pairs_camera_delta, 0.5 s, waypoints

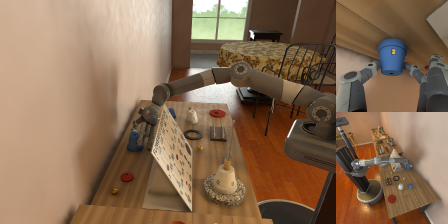R -169 131 1322, -52 85 9, 49 39 -78, 58, tips 0 -42 176, 30 108 170, 0 39 178, -30 108 170. Base. Camera 759, 1 -90 -43

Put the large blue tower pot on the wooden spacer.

position x=+0 y=-12 z=-6 grip=-15 thumb thumb_x=+0 thumb_y=+12 thumb_z=-2 index index_x=+0 index_y=+1 index_z=-1 middle middle_x=+0 middle_y=-18 middle_z=-4 ring ring_x=+0 ring_y=+1 ring_z=-1 | base forward=+0 left=+0 turn_left=+0.0
